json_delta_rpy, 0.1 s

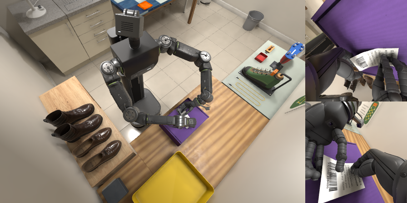R 583 109 127, -10 19 -98, 54 83 10, 0, tips 13 35 104, 18 43 106, 3 40 104, -11 42 101, -24 44 92. L 515 97 155, 24 -94 -24, 66 -3 75, 22, tips 13 -23 104, 18 -56 105, 3 -58 105, -10 -55 102, -23 -57 92. Base. Camera 671 -294 1086, -35 25 -90, 56 83 2

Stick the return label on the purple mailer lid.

{"left": {"position": {"x": -7.4, "y": 0.8, "z": 2.6}, "grip": 0.26}}
